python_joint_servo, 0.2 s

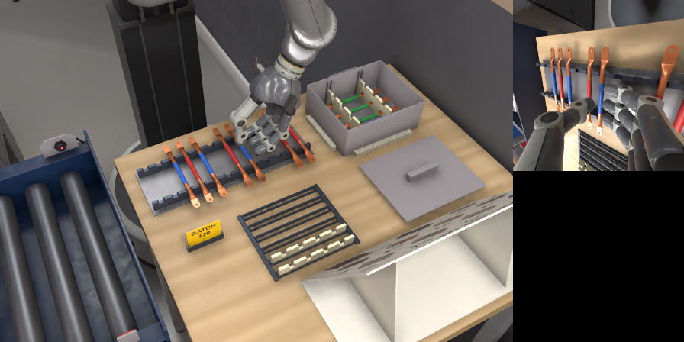R joints -5 45 15 117 -73 56 -35, 495 9 900, -2 -50 -87, 2 86 -50, 13, tips 0 -19 176, 30 17 179, 0 17 178, -30 17 178. Torso joints 862. Base. Camera 1222 -352 1714, -58 30 -75, 47 88 -1
arm.servo_j([-0.090, 0.792, 0.267, 2.038, -1.274, 0.978, -0.617])
arm.gripper.move(0.013)
arm.move_thumb(0.000, -0.019, 0.176)
arm.move_index(0.030, 0.017, 0.179)
arm.move_middle(0.000, 0.017, 0.178)
arm.move_ring(-0.030, 0.017, 0.178)
torso.move(0.862)
base.move(0.000, 0.000, 0.000)

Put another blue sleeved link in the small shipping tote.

arm.servo_j([-0.092, 0.793, 0.267, 2.038, -1.277, 0.976, -0.616])
arm.move_index(0.030, 0.018, 0.178)
